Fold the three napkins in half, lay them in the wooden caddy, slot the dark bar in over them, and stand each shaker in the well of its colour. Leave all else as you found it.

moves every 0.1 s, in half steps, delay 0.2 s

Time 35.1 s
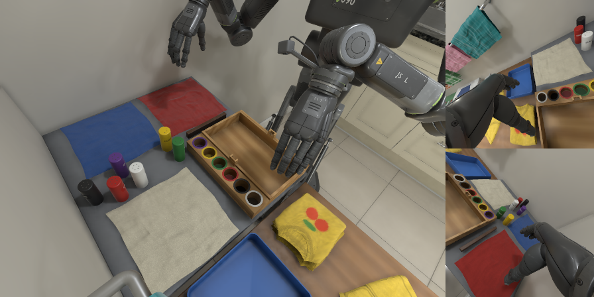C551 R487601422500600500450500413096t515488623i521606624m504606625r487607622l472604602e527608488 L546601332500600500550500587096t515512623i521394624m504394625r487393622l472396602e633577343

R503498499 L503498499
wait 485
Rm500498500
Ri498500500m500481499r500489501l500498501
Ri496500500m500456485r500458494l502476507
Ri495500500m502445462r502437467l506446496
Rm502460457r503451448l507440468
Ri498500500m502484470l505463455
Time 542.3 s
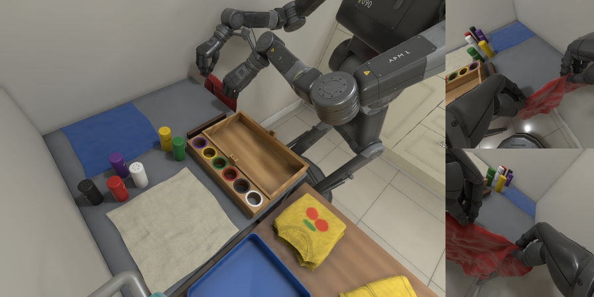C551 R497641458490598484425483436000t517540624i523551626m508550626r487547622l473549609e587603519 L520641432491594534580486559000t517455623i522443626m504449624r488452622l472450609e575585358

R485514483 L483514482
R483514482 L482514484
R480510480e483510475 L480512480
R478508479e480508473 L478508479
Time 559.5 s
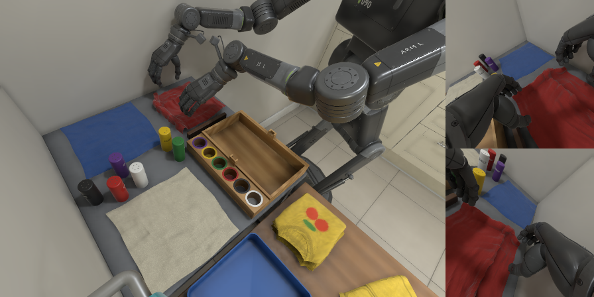C551 R462635436500600500424500435059t515509625i521584625m504584625r487585622l472586610e549594487 L489635404483596522584503554059t515491625i521416625m504416625r487415622l473413609e570574349

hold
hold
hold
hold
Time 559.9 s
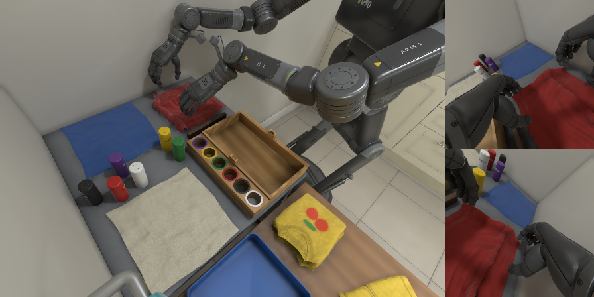C551 R462635436500600500424500435059t515509625i521584625m504584625r487585622l472586610e549594487 L489635404483596522584503554059t515491625i521416625m504416625r487415622l473413609e570574349

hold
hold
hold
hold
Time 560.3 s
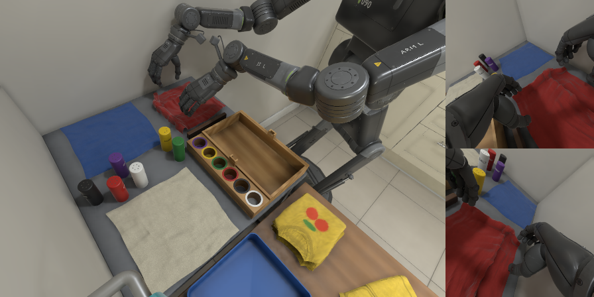C551 R462635436500600500424500435059t515509625i521584625m504584625r487585622l472586610e549594487 L489635404483596522584503554059t515491625i521416625m504416625r487415622l473413609e570574349

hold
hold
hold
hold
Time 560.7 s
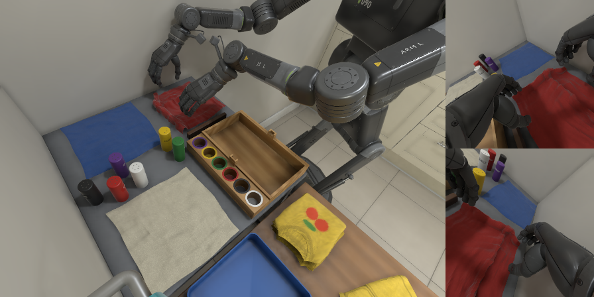C551 R462635436500600500424500435059t515509625i521584625m504584625r487585622l472586610e549594487 L489635404483596522584503554059t515491625i521416625m504416625r487415622l473413609e570574349

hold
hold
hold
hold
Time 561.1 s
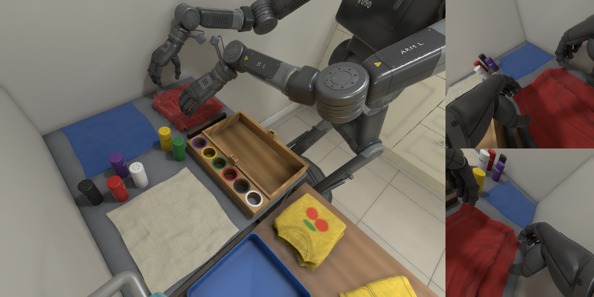C551 R462635436500600500424500435059t515509625i521584625m504584625r487585622l472586610e549594487 L489635404483596522584503554059t515491625i521416625m504416625r487415622l473413609e570574349

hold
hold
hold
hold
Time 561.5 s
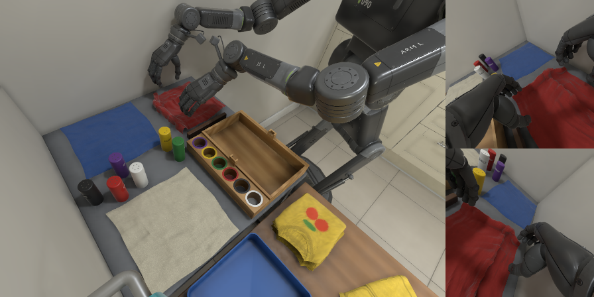C551 R462635436500600500424500435059t515509625i521584625m504584625r487585622l472586610e549594487 L489635404483596522584503554059t515491625i521416625m504416625r487415622l473413609e570574349

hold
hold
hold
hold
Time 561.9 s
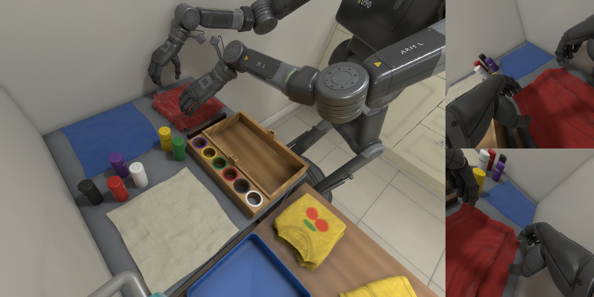C551 R462635436500600500424500435059t515509625i521584625m504584625r487585622l472586610e549594487 L489635404483596522584503554059t515491625i521416625m504416625r487415622l473413609e570574349

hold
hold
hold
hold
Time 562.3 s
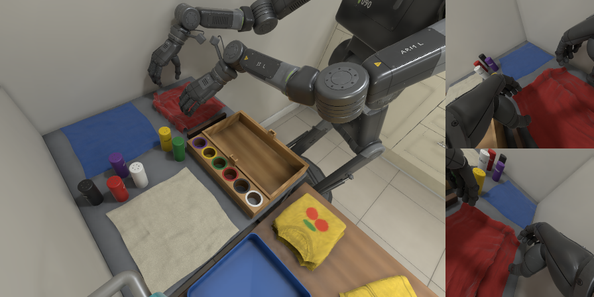C551 R462635436500600500424500435059t515509625i521584625m504584625r487585622l472586610e549594487 L489635404483596522584503554059t515491625i521416625m504416625r487415622l473413609e570574349

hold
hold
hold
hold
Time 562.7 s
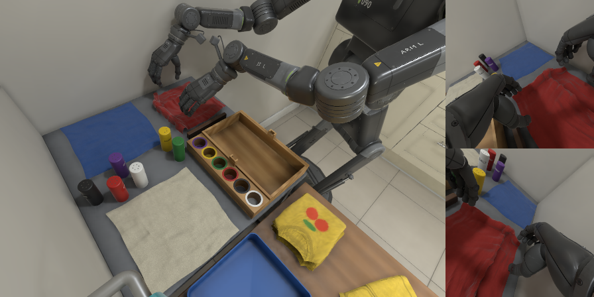C551 R462635436500600500424500435059t515509625i521584625m504584625r487585622l472586610e549594487 L489635404483596522584503554059t515491625i521416625m504416625r487415622l473413609e570574349

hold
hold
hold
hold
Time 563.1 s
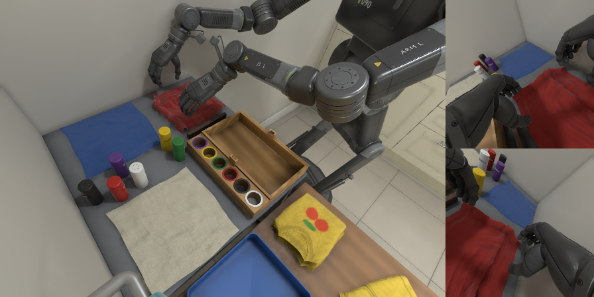C551 R462635436500600500424500435059t515509625i521584625m504584625r487585622l472586610e549594487 L489635404483596522584503554059t515491625i521416625m504416625r487415622l473413609e570574349

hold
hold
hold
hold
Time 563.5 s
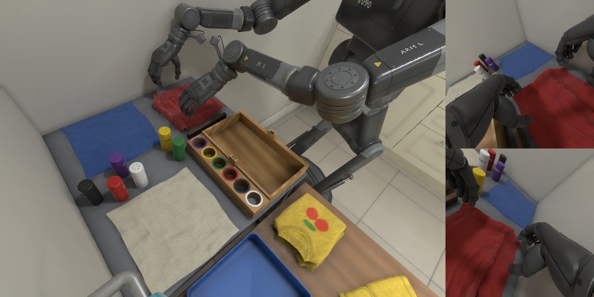C551 R462635436500600500424500435059t515509625i521584625m504584625r487585622l472586610e549594487 L489635404483596522584503554059t515491625i521416625m504416625r487415622l473413609e570574349

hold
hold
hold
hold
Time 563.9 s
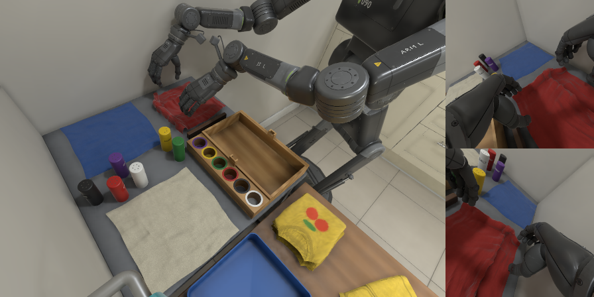C551 R462635436500600500424500435059t515509625i521584625m504584625r487585622l472586610e549594487 L489635404483596522584503554059t515491625i521416625m504416625r487415622l473413609e570574349

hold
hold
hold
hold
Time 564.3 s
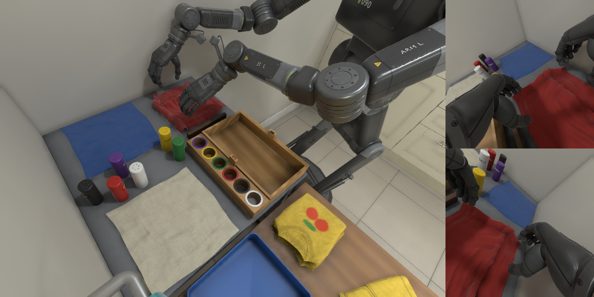C551 R462635436500600500424500435059t515509625i521584625m504584625r487585622l472586610e549594487 L489635404483596522584503554059t515491625i521416625m504416625r487415622l473413609e570574349

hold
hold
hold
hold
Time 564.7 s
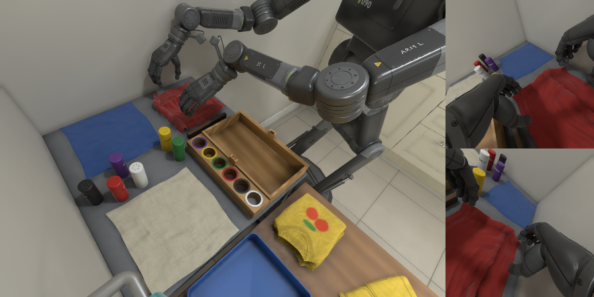C551 R462635436500600500424500435059t515509625i521584625m504584625r487585622l472586610e549594487 L489635404483596522584503554059t515491625i521416625m504416625r487415622l473413609e570574349

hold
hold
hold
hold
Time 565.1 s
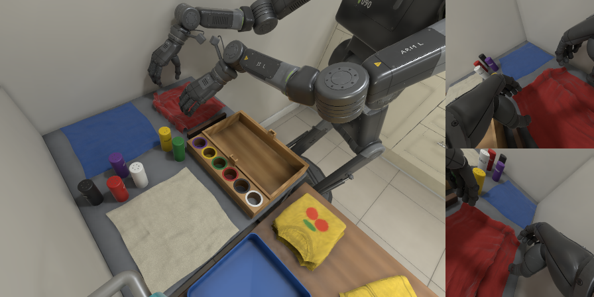C551 R462635436500600500424500435059t515509625i521584625m504584625r487585622l472586610e549594487 L489635404483596522584503554059t515491625i521416625m504416625r487415622l473413609e570574349

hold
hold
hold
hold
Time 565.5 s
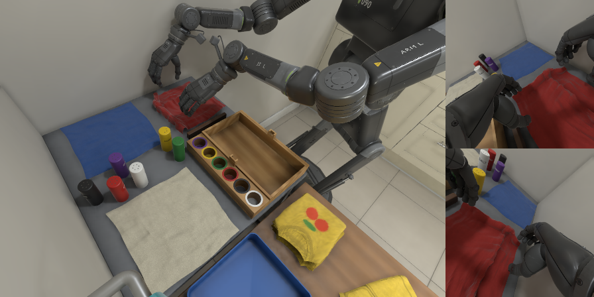C551 R462635436500600500424500435059t515509625i521584625m504584625r487585622l472586610e549594487 L489635404483596522584503554059t515491625i521416625m504416625r487415622l473413609e570574349

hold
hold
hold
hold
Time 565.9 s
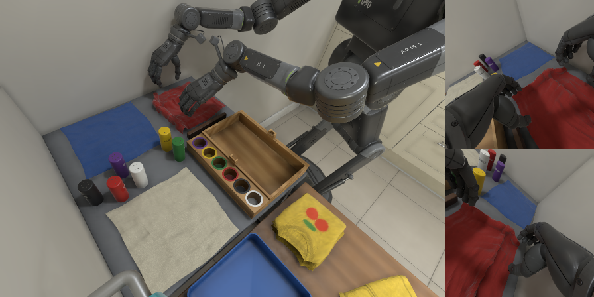C551 R462635436500600500424500435059t515509625i521584625m504584625r487585622l472586610e549594487 L489635404483596522584503554059t515491625i521416625m504416625r487415622l473413609e570574349

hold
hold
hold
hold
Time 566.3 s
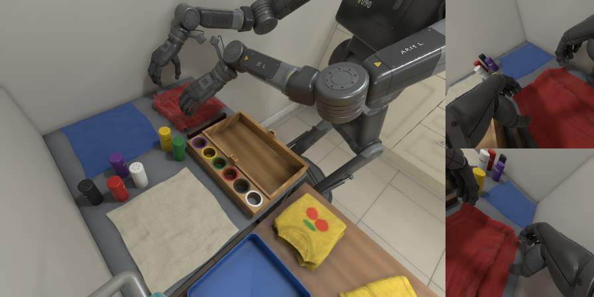C551 R462635436500600500424500435059t515509625i521584625m504584625r487585622l472586610e549594487 L489635404483596522584503554059t515491625i521416625m504416625r487415622l473413609e570574349

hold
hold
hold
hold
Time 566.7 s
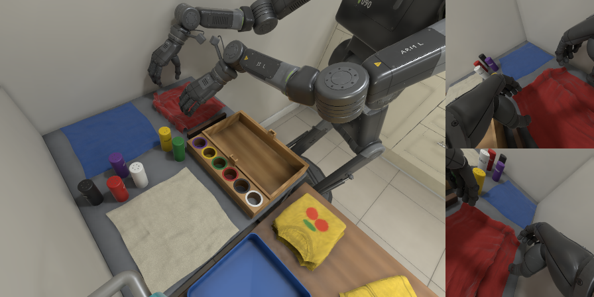C551 R462635436500600500424500435059t515509625i521584625m504584625r487585622l472586610e549594487 L489635404483596522584503554059t515491625i521416625m504416625r487415622l473413609e570574349

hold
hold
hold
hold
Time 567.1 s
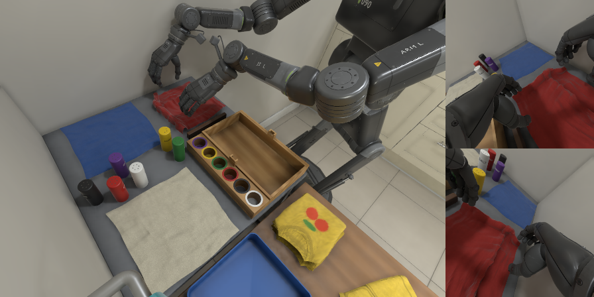C551 R462635436500600500424500435059t515509625i521584625m504584625r487585622l472586610e549594487 L489635404483596522584503554059t515491625i521416625m504416625r487415622l473413609e570574349

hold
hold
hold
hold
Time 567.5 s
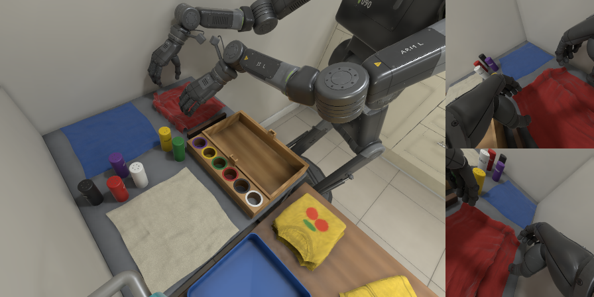C551 R462635436500600500424500435059t515509625i521584625m504584625r487585622l472586610e549594487 L489635404483596522584503554059t515491625i521416625m504416625r487415622l473413609e570574349

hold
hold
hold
R503504499 L503498499
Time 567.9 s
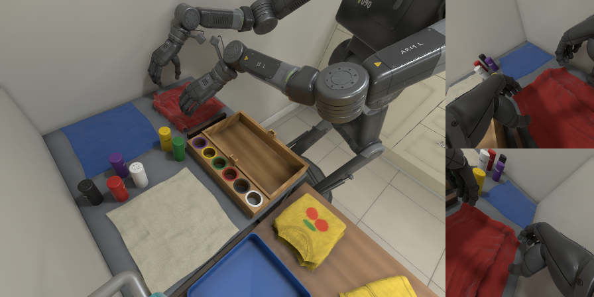C551 R462635436500600500424500435059t515509625i521584625m504584625r487585622l472586610e549594487 L489635404483596522584503554059t515491625i521416625m504416625r487415622l473413609e570574349

R502510497
R502518497501500498500 L503498502498500499500
R502522497
R500526496 L502496504498500499500
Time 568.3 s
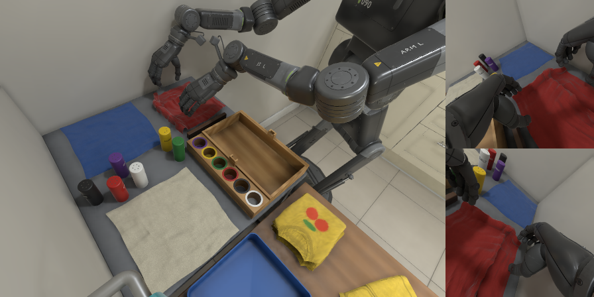C551 R462637435500600500424500435059t515509625i521584625m504584625r487585622l472586610e549594486 L489635405483596521584503554059t515491625i521416625m504416625r487415622l473413609e570574349

R500528496 L503498502498498499500
R502528497 L503498502499498497500
R502528497501500498500 L503498502498498496500
R502528497 L502496504
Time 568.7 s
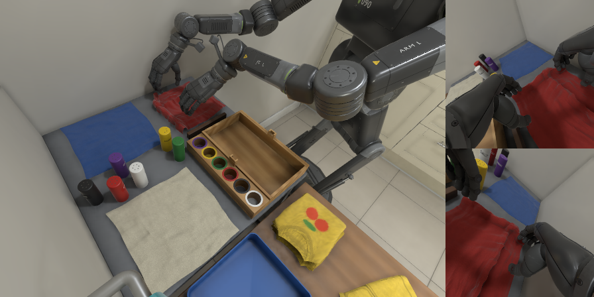C551 R462643435501600500424501435059t515509625i521584625m504584625r487585622l472586610e549594485 L489635405484597520584503554059t515491625i521416625m504416625r487415622l473413609e570574350

R501524498 L502496504497498498500
R503522499 L502498504
R503520499 L504498505498498496500
R503516499 L505498503498498496500
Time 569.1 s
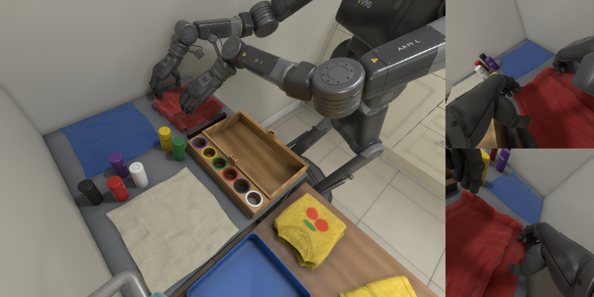C551 R462649435502600501424502435059t515509625i521584625m504584625r487585622l472586610e549595483 L489635406486597518583502555059t515491625i521416625m504416625r487415622l473413609e569574352

R503512499 L503496502498498496500
R502508497 L502498504
R504508498 L504498505498498496500
Rm500501501 L504498505e493492515
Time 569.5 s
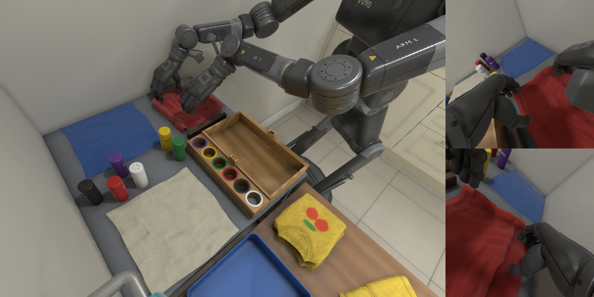C551 R462652435501600501424502435059t515509625i521584625m504584625r487585622l472586610e549595482 L489635407488598517583501556059t515491625i521416625m504416625r487415622l473413609e568573354

Rt500502500i500498500m500499501r500498500l500498500 L502496504498498496500
Rt501507500i500496500r500493500l500494500 L501498503
Rt501515499i499492500m500497500 L502498504498498496500
Rt502526496i499486499m500494500r500495500l500495500 L504498505
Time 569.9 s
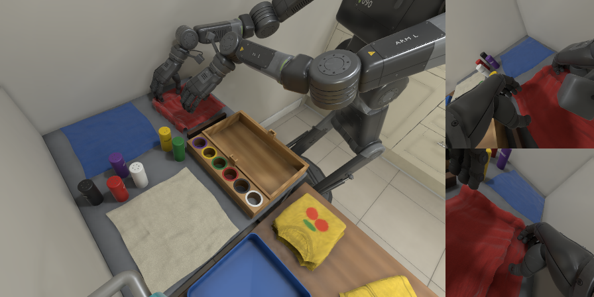C551 R462652434500600500424501435057t515510625i521583625m504582625r487584622l472585610e549595481 L490635408490598515582500557059t515491625i521416625m504416625r487415622l473413609e567572356

R506506502t502531492i499481497m500489499r500495500l500496500 L504496505498498499500
Rt501521494i500484497m500489499r500493500l500493500 L503498502498498499500
Rt498484503i501505501m500496501r500498500l500498500 L503498502497498498500
Rt498476506 L502496501
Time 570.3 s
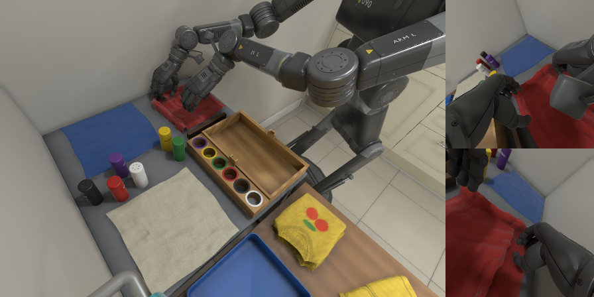C551 R461653434500600500424501435015t517540619i520566623m504575624r487576622l472578610e549595481 L490635409491599514581499558059t515491625i521416625m504416625r487415622l473413609e567572358

Rt499482505i500507502m501498502r500499500l500499500 L502496501
Ri500503501 L502498501501498498500
Rt500502500i500500501m500498501r500497500l500499500 L502498501499498497500
Rt500506499i500498500m500499500r500494500l500495500
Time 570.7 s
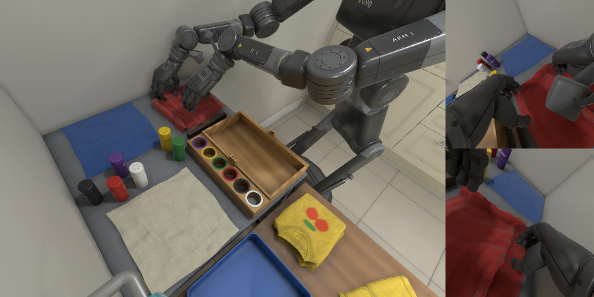C551 R461652434501600500424501435035t515522624i521572625m504573625r487573622l472575610e549595481 L490635409492599512581499559059t515491625i521416625m504416625r487415622l473413609e567572360

Rt501517496i500493498m500496499l500494500
Rt502523493i500489497m500494498
Rt502522493i500488497m500493498r500498500
R506502502t502517494i500490498m500492499r500498500l500498500
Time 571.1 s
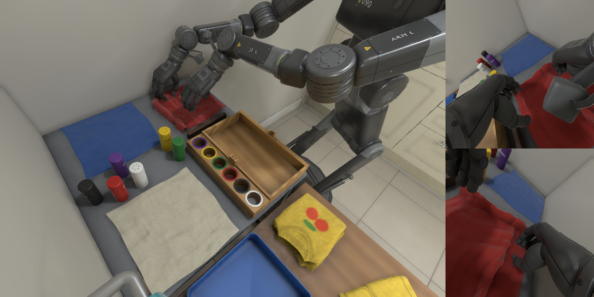C551 R461653434501600500424501435021t516533622i521567624m504571625r487567622l472570610e549595481 L490635410493599512580498560059t515491625i521416625m504416625r487415622l473413609e566571361

Rt498485506i500504503m500499502
Ri500508503m500499502
R504500500t499491504i500502501m500501501r500496500l500496500
R504500500t499493502i500503501m500498501r500499500l501500500
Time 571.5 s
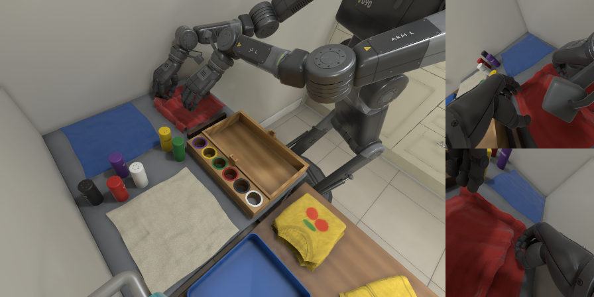C551 R462653434501600501424501435008t516541621i521561624m504566624r487565622l472567610e549595481 L490635410493599512580498560059t515491625i521416625m504416625r487415622l473413609e566571361

Rt500499501i500499501r500498500l501498500
Ri500501500r500499500
Rt501507498i500498499m500499499r500496500l500496500
Rt502519494i500492497m500495498l500496500
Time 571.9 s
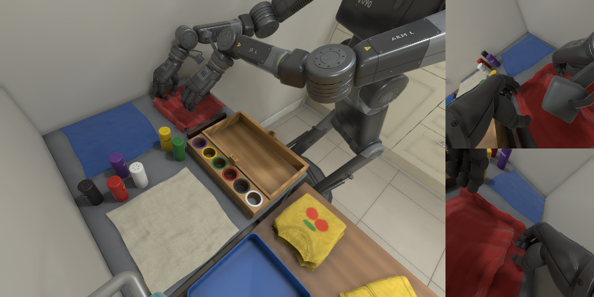C551 R461652434501600501424501435017t515531625i521563625m504565625r487563622l473565610e549595481 L490635410493599512580498560059t515491625i521416625m504416625r487415622l473413609e566571361

Rt503528488i499486495m500493497
R504498500t503526487i499486495m500492497
Rt502518490m500495498
Rt502516492i500489496r500499500
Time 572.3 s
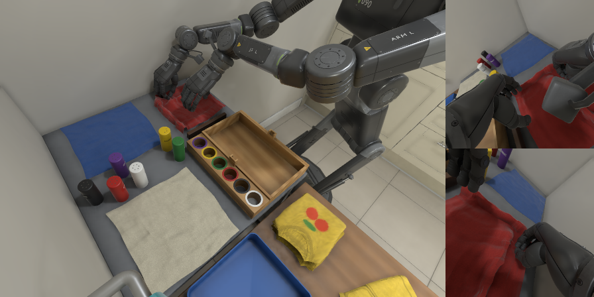C551 R462653434501600501424502435000t516546620i521558623m504560623r487559622l473561610e549595481 L490635410493599512580498560059t515491625i521416625m504416625r487415622l473413609e566571361

Rt502514494i500489497m500498500l500499500
Rt503518491i500487495m500497499r500499500
Rt503519490i499485495m500496499r500498500l500498500
Rt503520489m500495499l500498500
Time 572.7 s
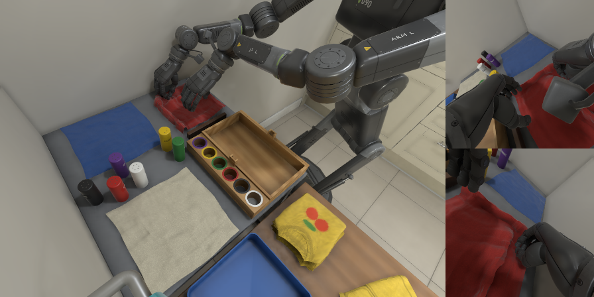C551 R462653435502600501424502435000t516548620i521558624m504558623r487558622l473560610e549595481 L490635410493599512580498560059t515491625i521416625m504416625r487415622l473413609e566571361

hold
Ri499484494r500499500l500498500
Rt503521489r500499500
hold
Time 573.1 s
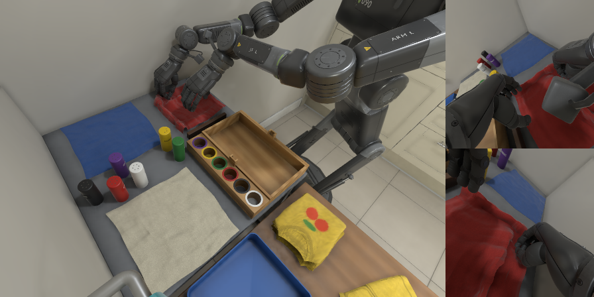C551 R462653434502600501424502435000t516548620i520558624m504556623r487556622l473558610e549595481 L490635410493599512580498560059t515491625i521416625m504416625r487415622l473413609e566571361

Ri500484494m501496499r500499500
Rt504522488i500483493
Rm501495498l500499500
Rr500499500
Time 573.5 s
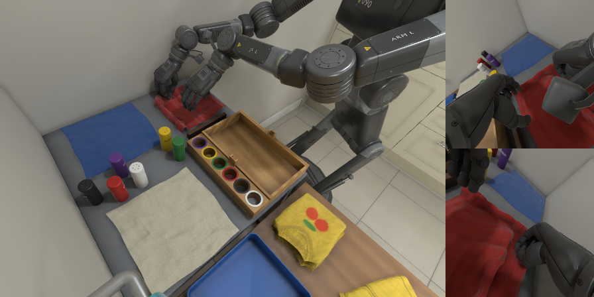C551 R462652434502600501424502435000t516548621i520558625m504556623r487555621l473557610e549595481 L490635410493599512580498560059t515491625i521416625m504416625r487415622l473413609e566571361

hold
hold
hold
hold
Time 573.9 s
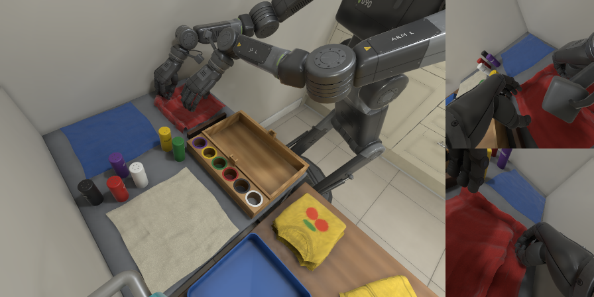C551 R462652435502600501424502435000t516548621i521558625m505556624r487554621l472556610e549595481 L490635410493599512580498560059t515491625i521416625m504416625r487415622l473413609e566571361

hold
hold
hold
hold
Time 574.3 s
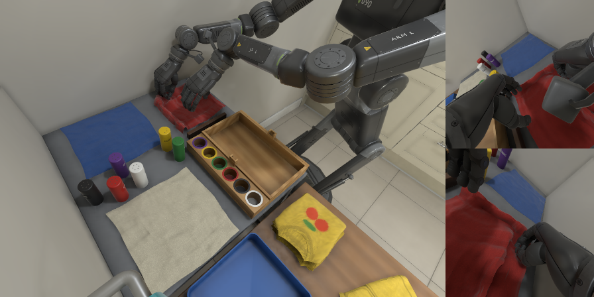C551 R462652435502600501424502435000t516548621i521558625m505556624r487554621l472556610e549595481 L490635410493599512580498560059t515491625i521416625m504416625r487415622l473413609e566571361

hold
hold
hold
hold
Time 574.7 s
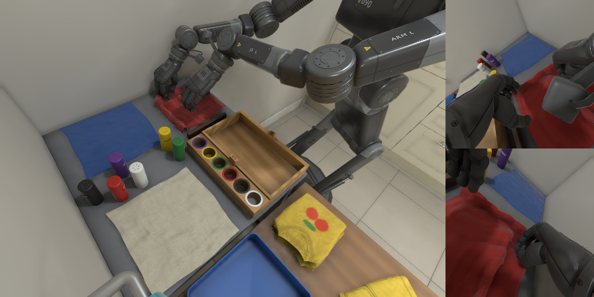C551 R462652435502600501424502435000t516548621i521558625m505556624r487554621l472556610e549595481 L490635410493599512580498560059t515491625i521416625m504416625r487415622l473413609e566571361

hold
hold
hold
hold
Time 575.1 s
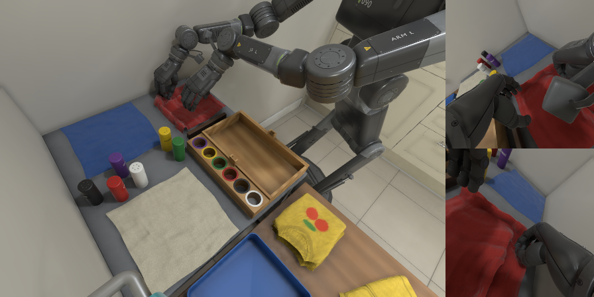C551 R462652435502600501424502435000t516548621i521558625m505556624r487554621l472556610e549595481 L490635410493599512580498560059t515491625i521416625m504416625r487415622l473413609e566571361

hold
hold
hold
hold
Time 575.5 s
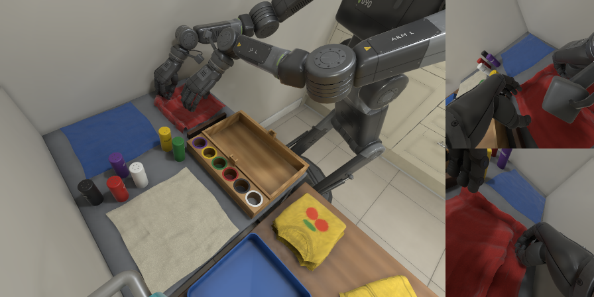C551 R462652435502600501424502435000t516548621i521558625m505556624r487554621l472556610e549595481 L490635410493599512580498560059t515491625i521416625m504416625r487415622l473413609e566571361

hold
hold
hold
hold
